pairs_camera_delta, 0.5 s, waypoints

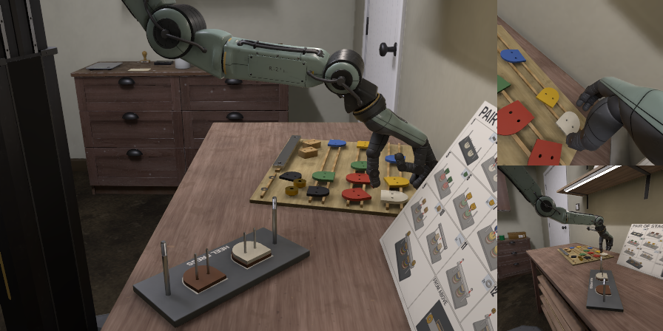R 308 29 1013, 2 94 35, 100 -2 -1, 64, tips 19 14 149, 31 98 150, 8 98 150, -13 49 80. Base. Camera 452, -2 -94 -35

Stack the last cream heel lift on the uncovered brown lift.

position x=-1 y=+31 z=+9 grip=+2 thumb thumb_x=+0 thumb_y=-1 thumb_z=+0 index index_x=+0 index_y=+0 index_z=+0 middle middle_x=+0 middle_y=+1 middle_z=+0 ring ring_x=+0 ring_y=+0 ring_z=+0 | base forward=+0 left=+0 turn_left=+0.0
